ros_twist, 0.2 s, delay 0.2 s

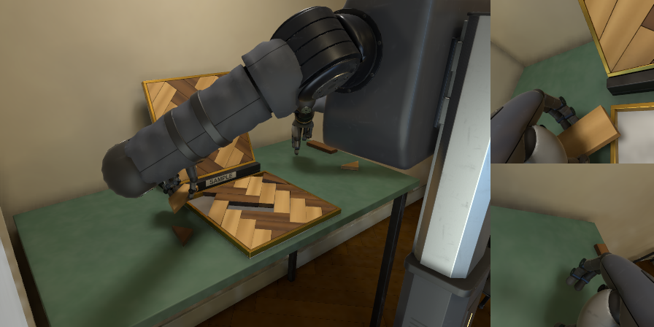R 526 -326 874, 0 1 -100, 66 -75 -1, 51, tips 15 13 124, 24 80 125, 6 80 125, -10 40 66, -21 39 59. L 507 189 875, 0 -1 -100, -89 -45 0, 39, tips 15 -19 124, 23 -73 125, 7 -74 125, -10 -43 56, -22 -41 51. Base. Camera -254 657 1339, 67 -63 -39, -68 -73 1

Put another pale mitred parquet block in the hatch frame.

right_twist: {linear: {x: 0.050, y: -0.263, z: -0.008}, angular: {x: 0.01, y: 0.00, z: -0.94}}
right_gripper: {position: 0.052}
right_thumb: {thumb_x: 0.000, thumb_y: 0.000, thumb_z: 0.000}
right_index: {index_x: 0.000, index_y: 0.000, index_z: 0.000}
right_middle: {middle_x: 0.000, middle_y: 0.000, middle_z: 0.000}
right_ring: {ring_x: 0.000, ring_y: 0.000, ring_z: 0.000}
right_little: {little_x: 0.000, little_y: 0.000, little_z: 0.000}
left_twist: {linear: {x: -0.001, y: -0.111, z: -0.031}, angular: {x: 0.02, y: 0.04, z: 0.32}}
left_gripper: {position: 0.025}
left_thumb: {thumb_x: 0.000, thumb_y: 0.000, thumb_z: 0.000}
left_index: {index_x: 0.000, index_y: 0.000, index_z: 0.000}
left_middle: {middle_x: 0.000, middle_y: 0.000, middle_z: 0.000}
left_ring: {ring_x: 0.000, ring_y: 0.000, ring_z: 0.000}
left_little: {little_x: 0.000, little_y: 0.000, little_z: 0.000}
cmd_vel: {linear: {x: 0.000, y: 0.000}, angular: {z: 0.00}}
